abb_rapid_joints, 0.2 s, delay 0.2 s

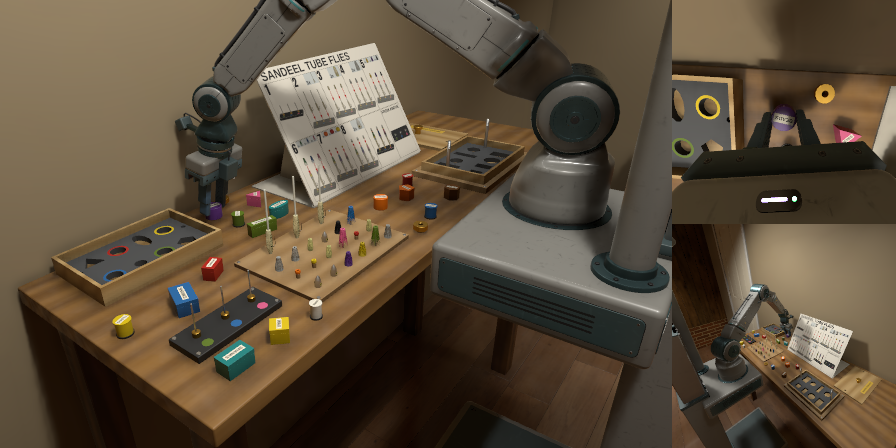R joints -18 51 3 85 -9 33 21, 660 207 30, 21 3 -98, 11 -99 0, 34. Torso joints 561. Base. Camera -131 835 480, 54 -71 -46, -80 -60 -3
MoveAbsJ [-17.9,50.7,3.2,85.2,-9.4,32.6,20.7], vmax, fine, tool0;
g_MoveTo 34.4;
Set_torso [561.4];
Set_base [0.0,0.0,0.0];

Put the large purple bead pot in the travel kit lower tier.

MoveAbsJ [-16.6,41.7,3.9,90.9,-8.7,35.8,19.5], vmax, fine, tool0;
g_MoveTo 0.1;
